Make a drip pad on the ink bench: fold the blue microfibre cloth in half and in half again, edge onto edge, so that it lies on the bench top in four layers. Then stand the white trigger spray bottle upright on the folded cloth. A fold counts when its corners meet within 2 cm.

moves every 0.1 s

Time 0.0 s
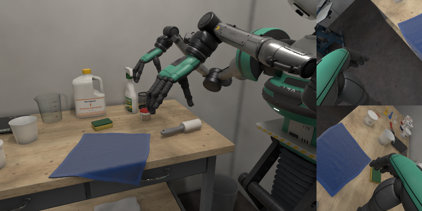C519 R490546478499600500405499469096t515488623i521606624m504606625r487607622l472604602e570556508 L508544385499600501595500532096t515512623i521394624m504394625r487393622l472396602e562513313

hold
Lm500502500
Li498500500m500519499r500511501l500502501
Li496500500m500544485r500542494l502524507
Li495500500m502556462r502564467l506554496
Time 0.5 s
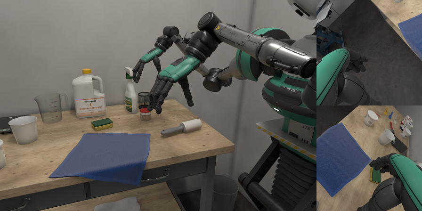C519 R490546478499600500405499469096t515488623i521606624m504606625r487607622l472604602e570556508 L508544385499600501595500532086t515512623i518395624m504427618r487421620l473410608e562513313

Lm502542456r503552448l507562468
Li498500500m502519468r502525456l504539454
Ll502512462
Lm500501494r500500495
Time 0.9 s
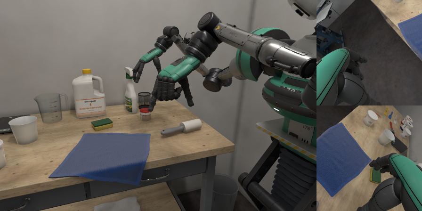C519 R490546478499600500405499469096t515488623i521606624m504606625r487607622l472604602e570556508 L508544385499600501595500532071t515512623i516395624m506457579r490461571l478461563e562513313

Lm500500495r500499495l501499494
Rm500498500 Lr500500498
Ri498500500m500481499r500489501l500498501 Lr500500498l500500499
Ri496500500m500456485r500458494l502476507 Lr500500498
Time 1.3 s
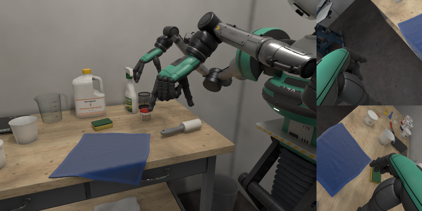C519 R490546478499600500405499469096t515488623i520606624m504595625r487600622l472603603e570556508 L508544385499600501595500532072t515512623i516395624m506457574r490460568l479461560e562513313

Ri495500500m502444462r502436467l506446496 Lr500500498
Rm502458456r503448447l507438468
Ri498500500m502481468r502475456l504461454 Lr500500499
Rl502488462
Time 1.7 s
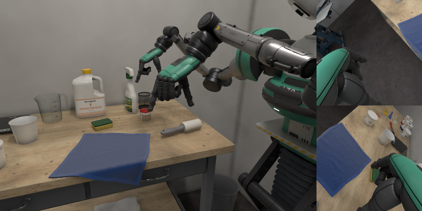C519 R490546478499600500405499469071t515488623i516604624m506544580r490539572l478538570e570556508 L508544385499600501595500532072t515512623i516395624m506457574r490460566l479461560e562513313

Rm500499493
Ri499499500m500500495r500501495l501501494
R498505497500498500500t500506501i499494501l500500498 L501503502500504500500t500494501i499505501
R495513493500496500500t500511501i500489501 L501508505500510500500t500489501i499511501
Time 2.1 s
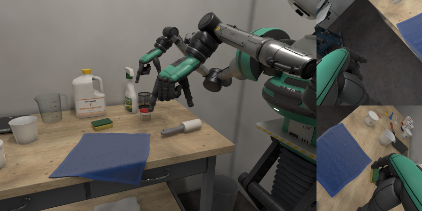C519 R489548478499600500405499467066t515491624i515601625m506544574r490540567l479539560e570556508 L508545385499600501596500528067t515509624i515398625m506457574r490460566l479461560e562513313

R491522488500493500500t500512501i500486501 L502515509500517500500t500489501i500512501
R488528485500490500500t500513500i500487500 L503520512500523500500t500487500i500513500
R485534482500488500500t500513500i500488500 L504523514500528500500t500487500i500513500
R484537480499487500500t500506500i500495500 L504524514500530500500t500487500i500513500
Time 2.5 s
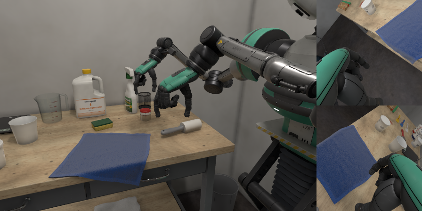C519 R484560472500600500411500454042t515507624i515584625m506544574r490540567l478539560e571558506 L510553390499600500600501495042t515493624i515415625m506457574r490460566l479461560e563519310

R483539479499487500500t500506500i500496500 L503525515500530500500t500487500i500513500
R482541478500486500500t500512500i501488500m500500499r500500498l501500499 L503525515501530500500t500488500i500512500e505514492
R482541478500486501500t500502500i500498500m501500500r500500499l501500500 L504524515501530499500t500490500i500512500
R483540479500487501500t500509499i500492499m500500499l500500499 L504524514500530499500t500491500i500505500
